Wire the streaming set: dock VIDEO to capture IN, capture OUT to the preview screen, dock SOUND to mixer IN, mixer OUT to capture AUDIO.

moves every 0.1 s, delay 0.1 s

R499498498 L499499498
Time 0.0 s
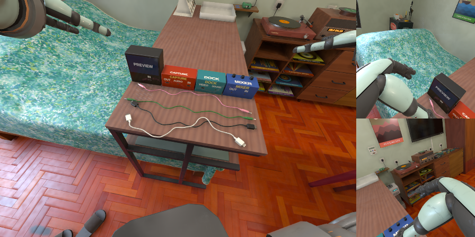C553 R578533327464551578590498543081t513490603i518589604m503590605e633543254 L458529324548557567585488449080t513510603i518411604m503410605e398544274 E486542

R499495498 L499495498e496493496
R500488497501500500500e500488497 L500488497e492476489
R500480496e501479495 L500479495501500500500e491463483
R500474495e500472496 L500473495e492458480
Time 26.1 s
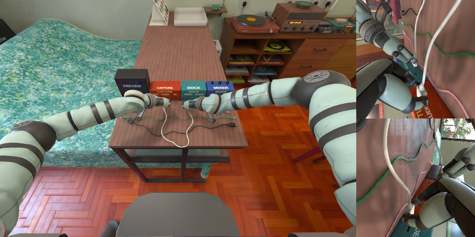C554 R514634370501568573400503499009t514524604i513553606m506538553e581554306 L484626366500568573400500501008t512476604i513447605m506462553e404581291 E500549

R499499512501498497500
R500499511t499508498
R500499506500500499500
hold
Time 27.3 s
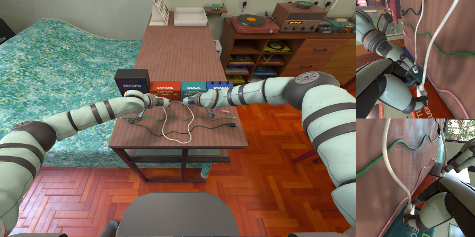C554 R514634375502567574400506497009t513524604i513553606m506538553e578555307 L484626366500568573400500501008t512476604i513447605m506462553e404581291 E500549

hold
R501498501
R500498501
R500499501
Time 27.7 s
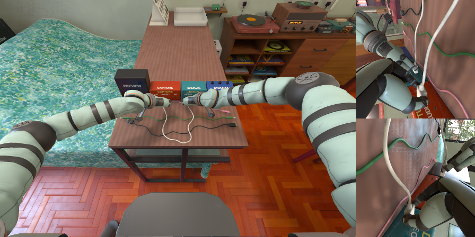C554 R514634376502567574400506497009t513524604i513553606m506538553e578555307 L484626366500568573400500501008t512476604i513447605m506462553e404581291 E500549

R500498502
R500498504500498499500
R501498504500496497500
Rt499509498i502489497
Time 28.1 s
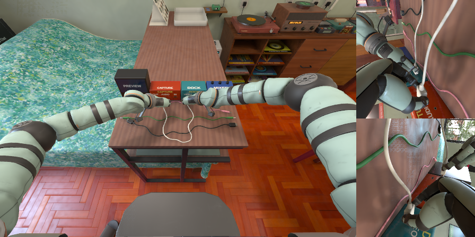C554 R514634378501568574400507496009t513525604i513553606m506538553e577556307 L484626366500568573400500501008t512476604i513447605m506462553e404581291 E500549

R501499502t498511497i502488496
Rt498512496i502486495
Rt498514496i502485495
R501498501501499500500t499519494i503481493
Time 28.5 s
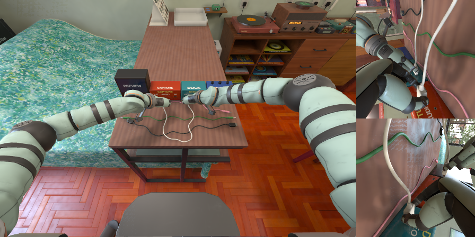C554 R514634378501568574401509493008t514524604i513552605m506538553e577557307 L484626366500568573400500501008t512476604i513447605m506462553e404581292 E500549

R501498503501497498500t500526490i505475489
R502499506500495497500t500526489i505474488
R502499508500495496500t500526489
R502499509501495496500m500500499
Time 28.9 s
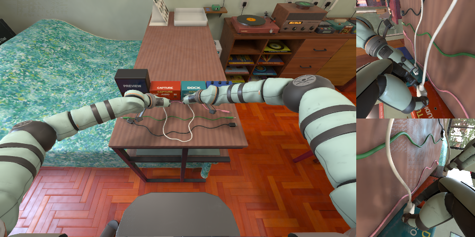C554 R514634379499568574401511489007t514525604i513552605m506538553e577558307 L484626367500568573400500501008t512476604i513447605m506462553e404581292 E500549

R502499510501494496500
R503499511501495496500
Rt499525490
R503500508501499499500
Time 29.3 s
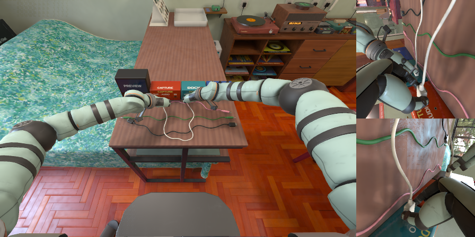C554 R515634382497568573403516481006t518528603i513554605m506538552e576559308 L484626367500568573400500501008t512476604i513447605m506462553e405581293 E500549

hold
hold
R501500503501505502500
R500500499501508505500
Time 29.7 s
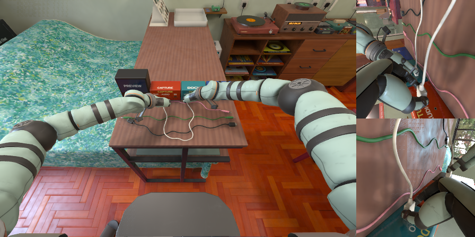C554 R515634382496568573404517479005t519528603i513554606m506538552e576560308 L484626367500568573400500501008t512476604i513447605m506462553e405581293 E500549

R500500497500508505500
R500499495500507504500
R499499496500504503500t501525489i505473488
Rt501522491i504476490
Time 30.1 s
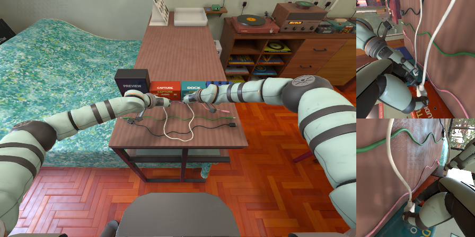C554 R515634379500567574401511490006t515527604i513554606m506538552e577557307 L484626366500568573400500501008t512476604i513447605m506462553e404581292 E500549

Rt502519492i504480492
Rt503522491i504477491
Rt502518493i502481493
R500499498t500507498i500494498
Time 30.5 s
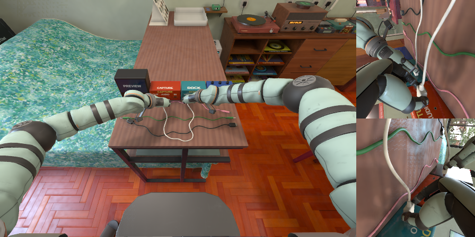C554 R514634379500567574401509491007t516526604i515554606m506538552e577557307 L484626366500568573400500501008t512476604i513447605m506462553e404581291 E500549

R500499500t499500500i500501500
Rt499499500i499502500
R500498499t499498500i500502500
Ri500502500
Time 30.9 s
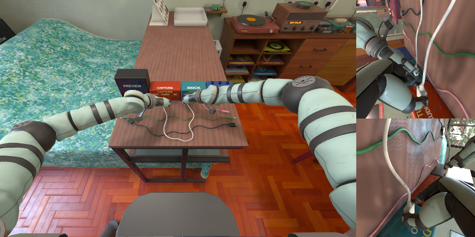C554 R514635379500568574401509491010t515525604i513556606m506538552e577558307 L484626366500568573400500501008t512476604i513447605m506462553e404581291 E500549

R500497499t499494500i500505500m500500502
R501491496t499493500i500506500m500499505
R502484493t498494500i499504500m500500506 L502499498
R508480490500502501500m500500505 L508502498
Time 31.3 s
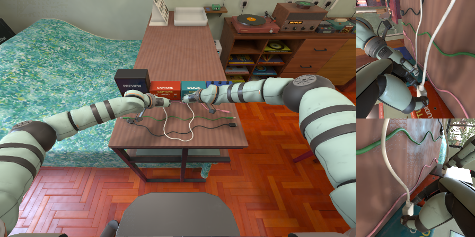C554 R515633379500568574401509491016t515520604i513560606m506538554e577556307 L484626366500568573400500501008t512476604i513447605m506462553e404581291 E500549

R514481486500503503500m500500505 L515506499
R521484484500504505500t499500500e524486493 L522511500
R525487483500505505500m500499503e529490489 L526513501
R522491484500504505500e526495489 L523511500t502491498i501508498
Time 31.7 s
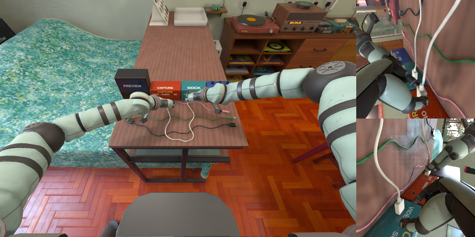C554 R522625373500567574400504496020t513517604i513562606m506537561e588546304 L491631367500568573400500501008t512476604i513447605m506462553e412586293 E500549

R517493487500503504500e519498491 L517507499t502490498i501509497
R508495492e510500495 L508503499t502492498i501508498
R501497497 L502500499i501507498
hold
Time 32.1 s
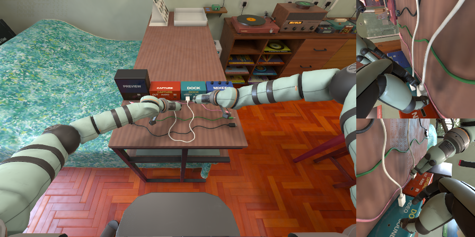C554 R527624369500567574400500500019t513517604i513562606m506536562e593545301 L497634367500568573400500501008t513476604i513447605m506462553e416588293 E500549

L499498499
Lt500493499
hold
hold
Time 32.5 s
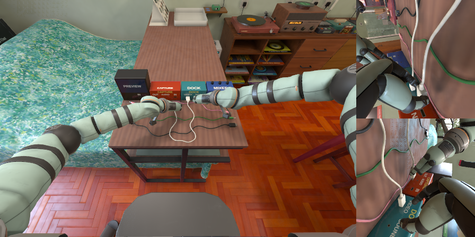C554 R527624369500568574400500500019t513517604i513562606m506536562e593545301 L497634367500568573400500501008t513476604i513447605m506462553e417588293 E500549

L499498498
hold
hold
hold
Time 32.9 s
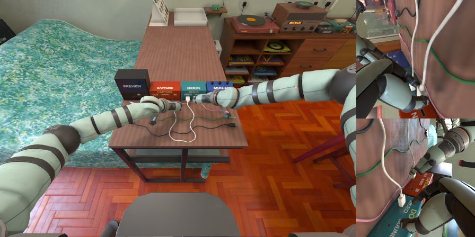C554 R527624369500568574400500500019t513517604i513562606m506536562e593545301 L497634367500568573400500501008t513476605i513447605m506462553e416588293 E500549

L500499504
L500500510
L500500513
L500500513
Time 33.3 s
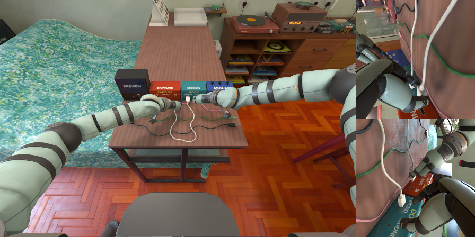C554 R527624369500567574400500500019t513517604i513562606m506536562e593545301 L497635370500568573400500501008t513476605i513447605m506462553e418587295 E500549

L500499513
L500498511
L500498506
hold
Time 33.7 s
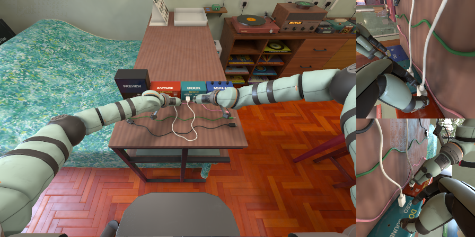C554 R527624369500568574400500500019t513517604i513562606m506536562e593545301 L497635376500568573400500501008t513476605i513447605m506462553e421583298 E500549

hold
hold
L500498500501500502500
L500498502501500503500
L500498502500500502500
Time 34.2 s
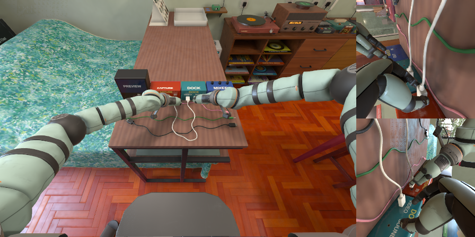C554 R527624369500567574400500500019t513517604i513562606m506536562e593545301 L497635376499568574400499501008t513476605i513447605m506462553e422583299 E500549

L500498502500500501500
L499499502500502502500
L498499503500504503500
Lt499490497i501508498
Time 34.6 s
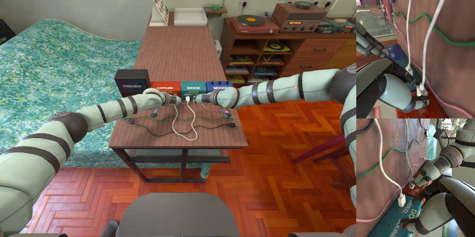C554 R527623369500567574400500500019t513517604i513562606m506536562e593545301 L497635378498568574400496502008t513476605i513447605m506462553e423580300 E500549

L498498501t499489496i502510497
Lt499487496i502512496
Lt499486496i502514496
L499499500t500482494i503518493
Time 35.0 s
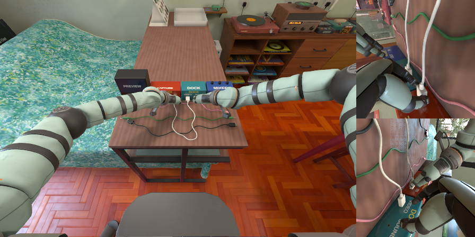C554 R527624369500567574400500500019t513517604i513562606m506536562e593545302 L496635379499568574400494504008t514475604i513447605m506462553e424578302 E500549

L500499502500503502500t501475490i504524489
L499499505500505504500i504525489
L498499506500505504500t501474489
L498499508500505504500t499474489e510488507
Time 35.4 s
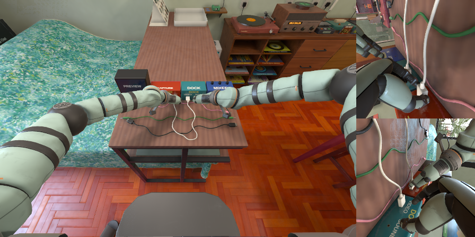C554 R527623369500567574400500500019t513517604i513562606m506536562e593545302 L497635380500568573401491508007t515475604i514448605m506462553e425575304 E500549

L497499510501505504500e511494505
L498499510501505504500t500475489i503525488e509501501
Le507504500
L497501506500501501500
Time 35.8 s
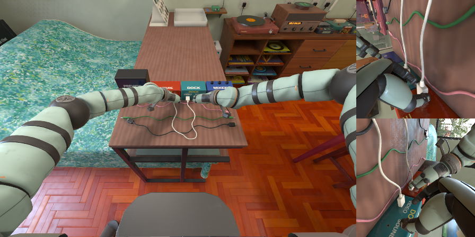C554 R527623370500567574400500500019t513517604i513562606m506536562e593545303 L496634382503568574402486517005t518473603i514446605m506462553e428572306 E500549

hold
hold
L499500502501495498500
L499500499501492496500
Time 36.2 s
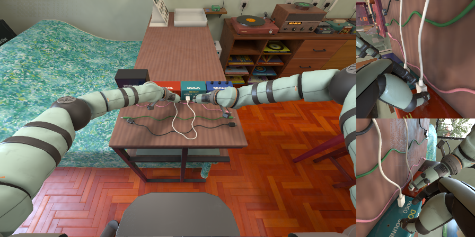C554 R527623370500567574400500500019t513517604i513562606m506536562e593546303 L496634382503568573403486518005t518472603i514446605m506462553e428572306 E500549

L500501497500493495500
L500500495500494496500e497497501
L500499496
L500499497500499499500t502476490
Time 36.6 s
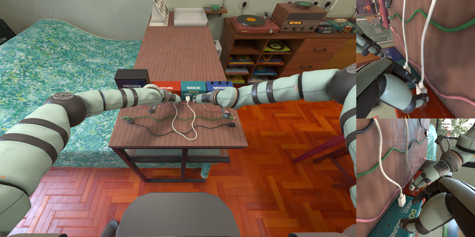C554 R527623369500568574400500500019t513517604i513562606m506536562e593545302 L496635380500568574401491507006t515473603i513446605m506462553e427569306 E500549

Lt503478491i504524490
Lt503479492i504522491m500500499
Lt502487496i502514496
R501498498500501500500 L500498499t500495499i501505499m499500500
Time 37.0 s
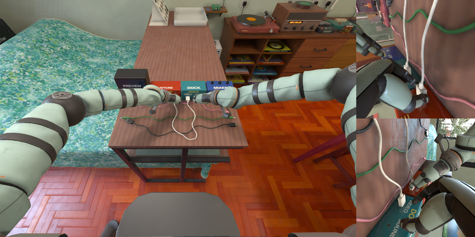C554 R527623369500567574400500500019t513517604i513562606m506536562e593545301 L496634380500568574401492507006t514474604i513446605m506462553e426568305 E500549

R502498497500503500500 L500498500t500500499i501499500m500500501
R502498497500504500500 Lt500501500
R502498497500505500500 Lt500501500i500498500
R503497496500506500500 Lt500502500i500498500
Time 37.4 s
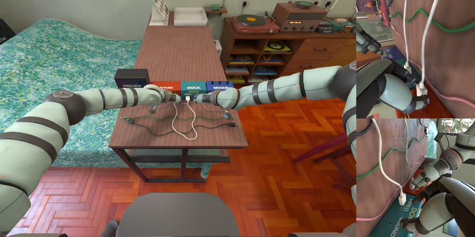C554 R528623368503567574400500505019t513517604i513562606m506536562e593543302 L497634380500568574401492507009t515476604i513445605m506462553e427568306 E500549

R504497495500507500500 L499497498t500506500i500494500m500500501
R505496495500509499500 L499490495t499507500i500494500m500501504
R506496494500510499500 L498483492t498498501i499503500m500501509
R507496493501510500500 L491480489500498499500i499508500
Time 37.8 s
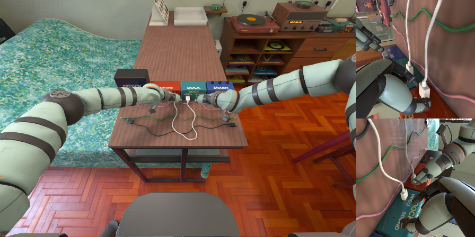C554 R531622366514568572402500519019t513517604i513562606m506536562e590538302 L496631379500568574401492507017t514481604i513440605m506463557e424567305 E500549

R507496492501511500500 L481481488500496499500t499492500i500509500
R508497492500512499500 L469484488501495498500t500492498i501507498m500500501
R508497492500512499500e493494502 L459489488501493498500t500498500i501503500m499500501
R508497492501512499500e494496502 L452494491501491498500t500497500i500502500
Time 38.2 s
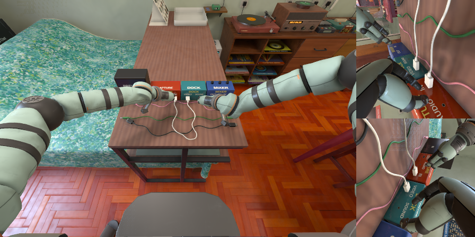C554 R535621363525567570406500533019t513517604i513562606m506536562e590536302 L486625375496567574400494500004t513473604i513449605m506463562e413568301 E500549

R508498492501512500500e495499502 L450497495501491497500
R509498493500513500500e495500502 L450503500500491497500t500496499i500505499m500500499
R509497493500513500500 L452507505500492498500t501486495i502515494m500500497
R509498493501512500500 L457513506501493498500t500498499i500502499m501500500
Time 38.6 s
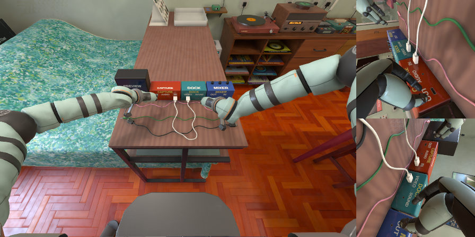C554 R539621360538566564414500550019t513517604i513562606m506536562e588535303 L464626375489567573401498486000t513470604i513452605m505463562e398571292 E500549

R509499493501512499500 L464519506501494499500t500492498i501507498m500500499
R510499493500512499500 L479522503t501493498i501506498m500500497
R509499493500512500500 L493522500500499500500t501495498i501505498m500500497
R509499493501512500500 L499519499t500506502i499493502m500500502
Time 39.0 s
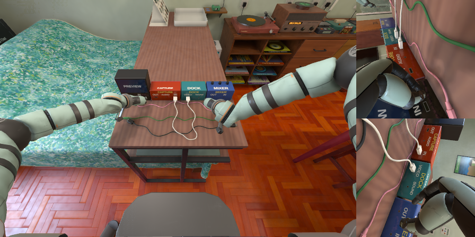C554 R544621357549566557424501565019t513517604i513562606m506536562e588536303 L451635377485567573402500480000t513465603i514457603m505463560e395573288 E500549

R510500492501512499500e494504503 L502513498i499493502m500500502
R510500492500512500500 L501507493
R510500492500512500500 L500503488m500500501
R511500492500513500500 L500500485500498500500
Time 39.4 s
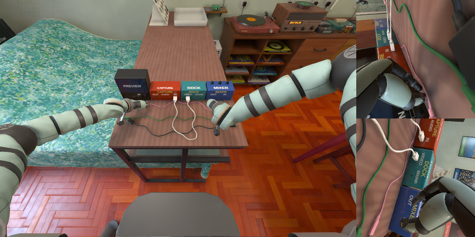C554 R548621354559566547437500578019t513517604i513562606m506536562e587537304 L451640375485567573402500480001t513471604i513451605m505463561e396578287 E500549

R511500492500513500500 L500499483500496500500
R511501492500512499500 L501499478500492500500
R511502492500512499500 L501498476500488500500
R511502492501512500500 L500495480501487500500
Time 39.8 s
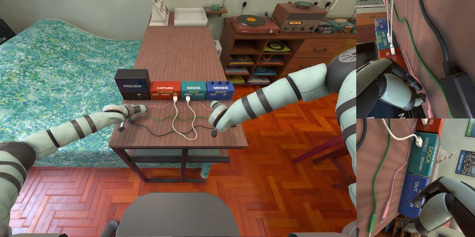C554 R553623351567565535453501588019t513517604i513562606m506536562e587539304 L451641367479567571404500471001t513471604i513450605m505463562e393586279 E500549

R511502492501512500500e496504502 L499490488501490500500t500503500i500497500
R511502493500512500500 L499483495500494500500t500508500i500492500
R511503493500512500500 L499480498500496500500t500511500i500489500
R511503493500512500500 L498483496501492501500i499491500
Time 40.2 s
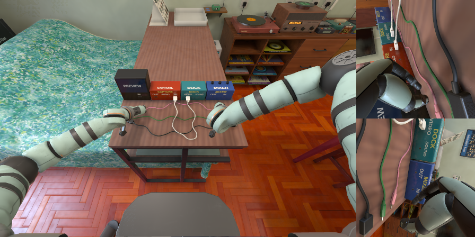C554 R558624347572565523470500595019t513517604i513562606m506536562e586541305 L450636363470567568409500459008t513476605i513446605m505463562e393593272 E500549

R510503493500512500500 L498488491501486501500
R510503493500511500500 L496491485501481500500
R509502493500509500500 L494491480501478500500
R507501494500508500500 L494492479501476501500
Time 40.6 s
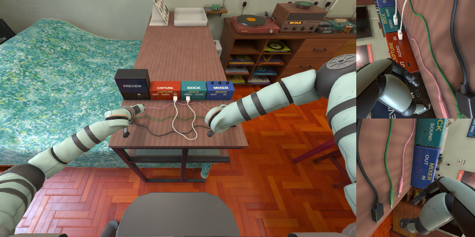C554 R563626344575566510487500599019t513517604i513562606m506536562e585544305 L448631358455567560420500440018t513482604i513439605m505463562e395599268 E500549

R506501496500507500500 L494492479501476501500
R505501497500506500500 L494493481500479501500
R504501497500505500500 L495494484500482501500
R503501497500504499500 L497495488501486501500
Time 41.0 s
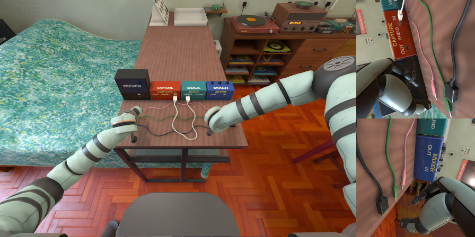C554 R565627343575566502497500600019t513517604i513562606m506536562e585545305 L444628349438566542444500417018t513483604i512439605m505463562e405610262 E500549

R502500498 L497497492500491501500
R501499498500501500500 L499498496500495501500
hold
L500499499
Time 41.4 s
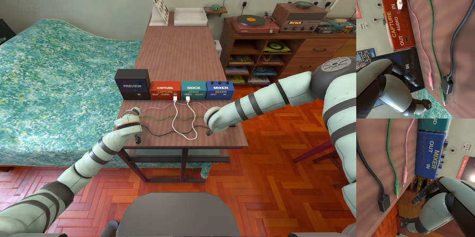C554 R566628342576565500500500600019t513517604i513562606m506536562e584545306 L443628346433566534454500411018t513483604i512439605m505463562e411614260 E500549

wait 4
L501499500
hold
hold
hold
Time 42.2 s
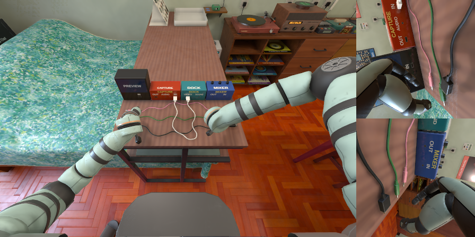C554 R566628342576565500500500600019t513517604i513562606m506536562e584545306 L443628347433565534454500411018t513483604i512439605m505463562e411614260 E500549

R500506499 L500506498
R500514499 L501513497
R500517499 L501517497
R500517498 L501517497
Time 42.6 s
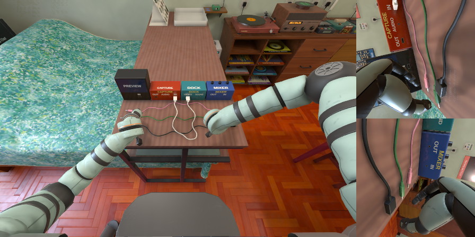C554 R566632342576565500500500600019t513517604i513562606m506536562e584548306 L443632346433565535454500411018t513483604i512439605m505463562e411614260 E500549

R500514499 L501515498
R500512499e495509501 L501512499
R500510499e495507501 L500510499
R500508498 L500508499
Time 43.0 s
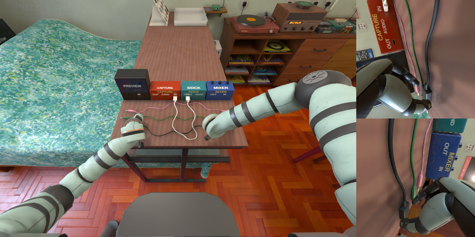C554 R566639342576565500500500600019t513517604i513562606m506536562e582553306 L443639346432565534454500411018t513483604i512439605m505463562e411615258 E500549

R500504499 L500504499
hold
hold
Rt500503500i500495499 Lt500497500i500503500
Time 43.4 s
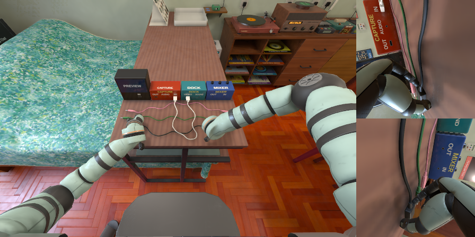C554 R566641342576565500500500600019t512517604i512562606m506536562e581555306 L443641346433565534454500411018t512482604i512439605m505463562e411615258 E500549

Rt500505500i500493499 Lt500495500i500505500
Li500505500
Rt500504500i500496500 Lt501495500i501506500
Rt501504500i501496500 Lt501496500i501506500
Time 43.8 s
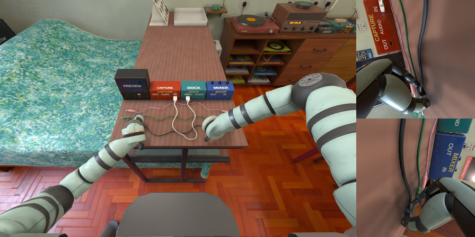C554 R566641342576565500500500600012t512521604i512556605m506536562e581555306 L443641346433565534454500411013t512479604i512442606m505463562e411615258 E500549

Rt501504500 Lt501496500i501506500
Rt501504500i501496500 Lt500496500i500507500
Rt500503499i500497499 Lt500499500i500504499
Rt501507498i501493498m500500498 Lt501494498i501508497m500500499
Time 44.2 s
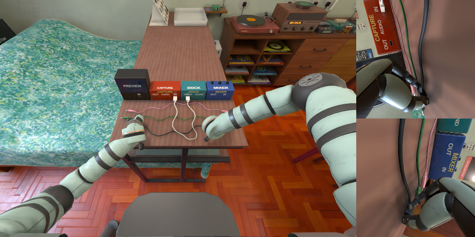C554 R566640342576565500500500600009t512523605i513554606m506536562e581555306 L443641346433565535454500411008t512476605i512446606m505463562e411615258 E500549

Rt501509497i501490497m500500497 Lt501490497i502512496m500500497
Rt501505499i501494499 Lt501488496i502513496
Rt501503499i501496499m500500497 Li502512496m500500497
Lt501487496m500500497
